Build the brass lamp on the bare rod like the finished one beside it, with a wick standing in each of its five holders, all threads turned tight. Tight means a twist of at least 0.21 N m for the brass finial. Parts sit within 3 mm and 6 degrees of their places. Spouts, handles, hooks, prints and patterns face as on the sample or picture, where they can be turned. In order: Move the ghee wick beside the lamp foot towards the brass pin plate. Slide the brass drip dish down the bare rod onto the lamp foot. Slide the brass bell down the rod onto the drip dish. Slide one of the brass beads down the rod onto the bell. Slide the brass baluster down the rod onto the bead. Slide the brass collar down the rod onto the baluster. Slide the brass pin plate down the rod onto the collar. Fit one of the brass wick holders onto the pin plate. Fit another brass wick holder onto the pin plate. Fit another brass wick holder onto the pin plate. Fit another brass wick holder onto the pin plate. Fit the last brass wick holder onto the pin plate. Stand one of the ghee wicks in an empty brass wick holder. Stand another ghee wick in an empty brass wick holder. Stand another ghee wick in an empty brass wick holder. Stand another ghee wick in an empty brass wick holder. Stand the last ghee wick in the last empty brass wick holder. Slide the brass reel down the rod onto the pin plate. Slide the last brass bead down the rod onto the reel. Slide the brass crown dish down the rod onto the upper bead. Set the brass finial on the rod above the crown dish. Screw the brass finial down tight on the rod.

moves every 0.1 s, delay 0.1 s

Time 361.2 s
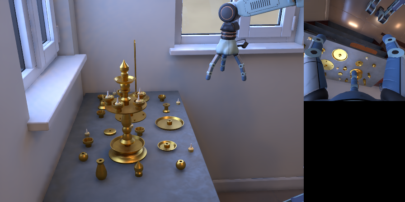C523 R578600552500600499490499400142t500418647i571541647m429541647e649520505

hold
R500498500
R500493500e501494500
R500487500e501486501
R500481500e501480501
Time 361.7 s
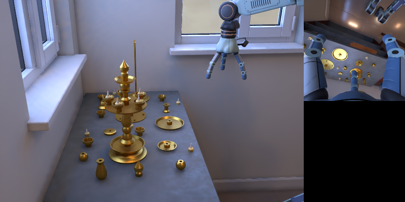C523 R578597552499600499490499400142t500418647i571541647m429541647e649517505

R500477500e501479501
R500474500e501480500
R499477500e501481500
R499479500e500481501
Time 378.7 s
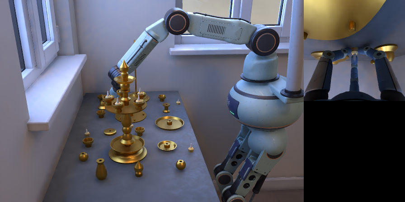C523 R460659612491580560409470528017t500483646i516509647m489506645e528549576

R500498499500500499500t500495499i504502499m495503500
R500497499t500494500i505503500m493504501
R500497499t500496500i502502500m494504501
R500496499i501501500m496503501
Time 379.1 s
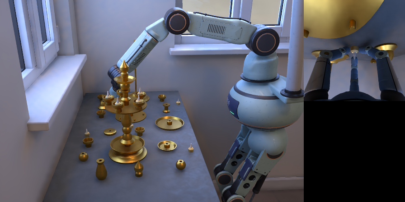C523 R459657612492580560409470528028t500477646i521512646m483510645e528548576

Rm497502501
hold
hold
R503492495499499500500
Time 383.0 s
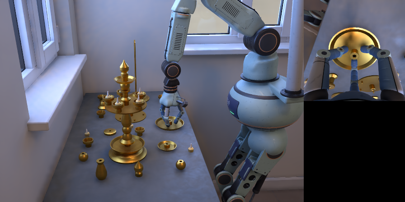C523 R522659561500600499401500484036t500474646i523513646m478513646e546513566

Rt500504500
Rt500504500i496498500m503498500
Rt500504500m503498500
Rt500504500i496498500
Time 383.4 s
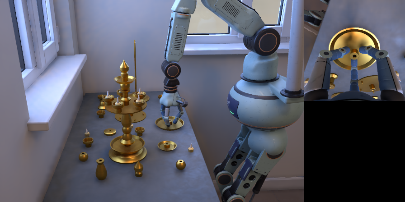C523 R523659561500600499401500484027t500479646i519511646m481511646e546513566

Rt500504500i496498500m499501500
Rt500504500i496498500
Rt500499500i501500500m500501500
Rt500508496i489493494m512493495
Rt500517491i478487486m523487487
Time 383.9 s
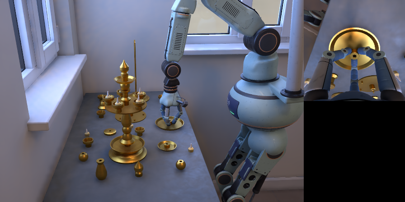C523 R523659561500600499401500484022t500483646i515509647m481511646e546513566

Rt500523486i471483478m529483480
hold
Ri473484479
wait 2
R500499500
R500496500
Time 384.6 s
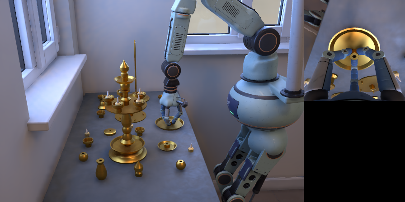C523 R522659561500600499401500484017t500485645i513507645m483510645e546513566

R500488502
R499478505500502500500
R498467513500504500500
R497458521500505500500
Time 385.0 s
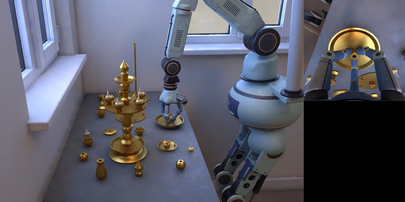C523 R522655562500600499401500485017t500485645i513507645m483510645e548510567

R496459529500506500500
R494462534500507500500
R492463538500508500500
R490464539501508500500
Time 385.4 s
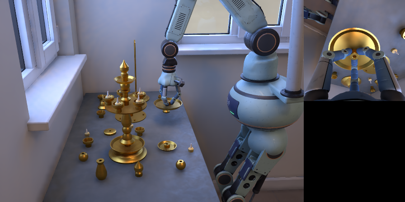C523 R520636576500600498400499495017t500485645i513507645m483510645e562495578

R490465539501508500500
R490465539501509499500
R490464540501509499500
R490466540500509500500
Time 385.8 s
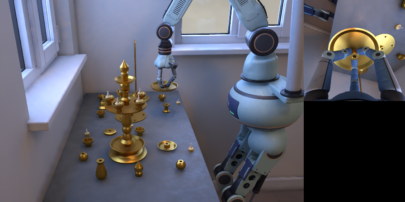C523 R516621593500600499400500508017t500485645i513507645m483510645e570490584

R489465541500509500500
R490465540501509500500
R490465539501509500500
R490465539501509500500
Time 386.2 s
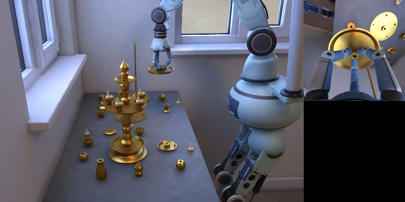C523 R512607608500600498402500520017t500485645i513507645m483510645e575488588

R490466539501509500500
R489465539501509500500
R489466538500508500500
R489465539500507500500
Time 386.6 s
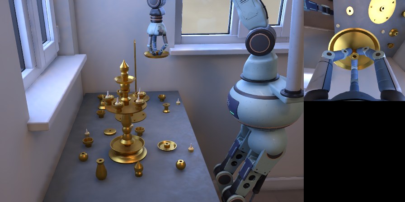C523 R507591627500600499406500534017t500485645i513507645m483510645e576489595

R489466539501507500500
R488467537501506500500
R489474529500504500500
R490479522500503500500t500521488m528482480
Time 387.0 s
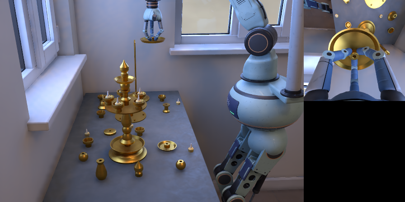C523 R502578642500600499409500542017t500485645i513507645m483510645e574491600

R494489511501502500500
R497495504
hold
hold
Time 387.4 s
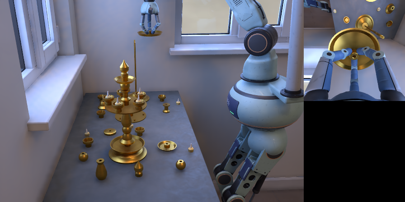C523 R499572648500600499411500545017t500485645i513507645m483509645e571493603

hold
R492500496
R483501491
R478502489
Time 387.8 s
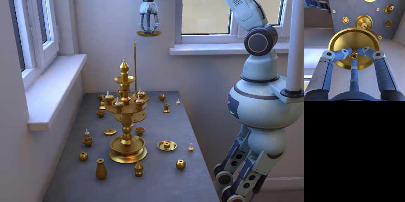C523 R496573646500600499411500545017t500485645i513507645m483509645e569495603

R477502488501500501500
R477501488
R477501488
R477502489
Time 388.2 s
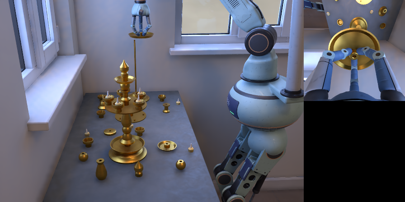C523 R486574641499600500411499545017t500485645i513507645m483509645e563499602

R480502490501500501500
R486505492
R494506496
R498504499
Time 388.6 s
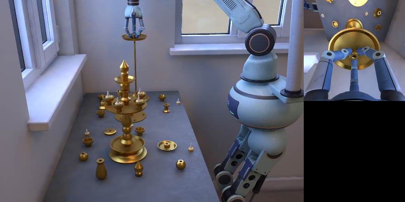C523 R479577638499600501411498545017t500485645i513507645m483509645e559503602

hold
hold
hold
R501500500
R501502500
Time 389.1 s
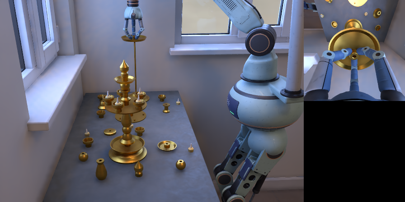C523 R479577638498600501411498545017t500485645i513507645m483509645e558503602

R500503500
R500504500
R500506500i473486480
R500499500
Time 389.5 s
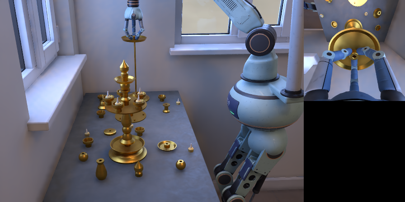C523 R479577638498600501411498545017t500485645i513507645m483509645e558503602

hold
hold
hold
hold
hold
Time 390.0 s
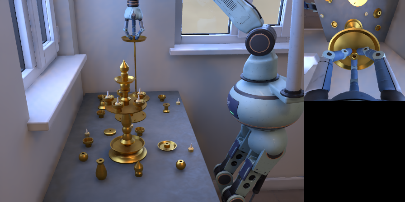C523 R479577638498600501411498545017t500485645i513508645m483509645e558503602

hold
R501498499
R501498499500500499500
Ri474484481m529483479
R501499500
R501501500
R501503500
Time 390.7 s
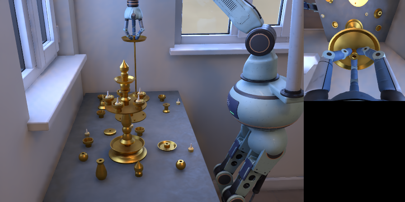C523 R479577638499600501411499545017t500485645i513507645m483509645e558503602

R500504499
R500505500
R500504500
R500503500
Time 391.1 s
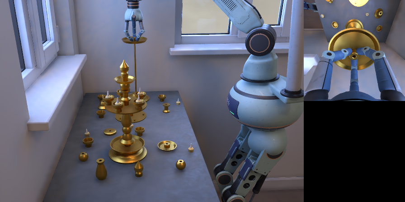C523 R480580638499600501411499545017t500485645i513507645m483509645e558503602

hold
hold
hold
R501504499500500501500t500519489i476487483m527484481
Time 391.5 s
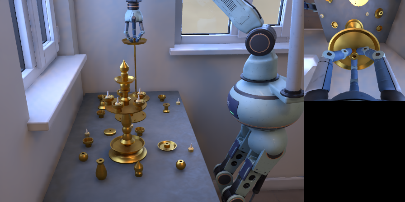C523 R480581638499600501411499545017t500485645i513507645m483509645e558503602

R501510499501500503500t500516492i479489487m524486485
R502511499503500506500t500514493i482490489m521487487
R502510498505500509500t500512494i484491490m519489488
R503510498506500512500t500512494i485492491m518490489
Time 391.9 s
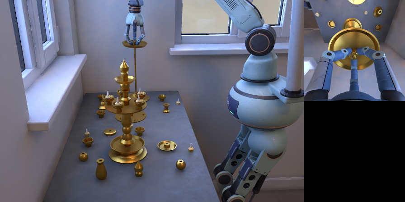C523 R480585638491599505411489545017t500485645i513508645m483510645e562499600

R503514498506499513500t500510496i486492492m517490490
R503518498506499513500t500507497i487491492
R502520498506500513500t500506498i486491492m516489492
R502520498507500513500i487491492
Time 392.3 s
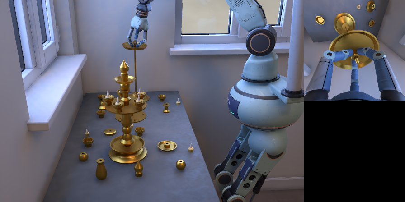C523 R481589638474596513415471543017t500488643i513508646m481512646e568494597

R503512497506499513500i487493493m517490492
R502516498504499509500
R501520500503500505500t500503499i489497494m519490490
R501527499i488499494
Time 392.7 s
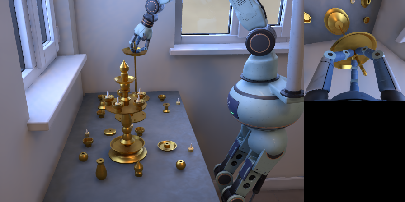C523 R481595637460589520420455540015t500490642i512505645m479512648e572491594

R501538499i488499495
R501543499t500501501
R500545500
R500546500500500501500t500501500i488500494
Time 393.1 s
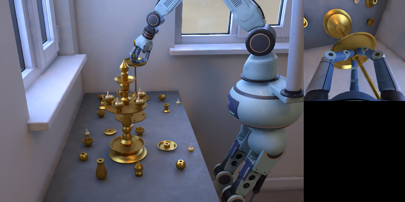C523 R481611637459589521421454540015t500491642i512506645m479512647e566495597

R500547499
R500543499i487500494m520491490
R501544500i488501495
R501542499
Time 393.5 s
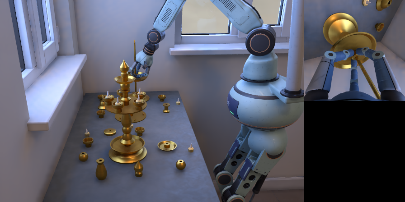C523 R481633637458588521421453540015t500491642i512506645m478512647e554508602

R501542499t500501500
R500532500m521491490
R501523499500500500500t499500500m521492490
R500516499
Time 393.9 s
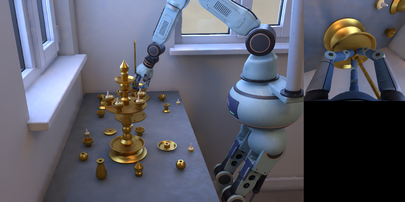C523 R482647637458588521421453540016t500491642i512508645m478511647e547517605

R500511499t499500500
R500506499t499500500m522494490
Rt499500500
Rt499500500
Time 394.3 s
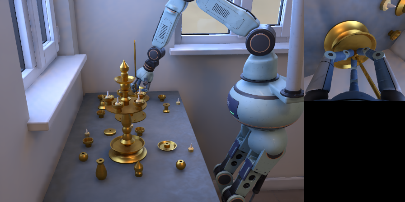C523 R482650637458588521421453540016t500491642i513508645m478511647e546519605

Rt499500500i487498494
R500500499t499500500i490498496m516494493
R500499499i497500499m506499498
R500497499t500499500i501501500m499501500
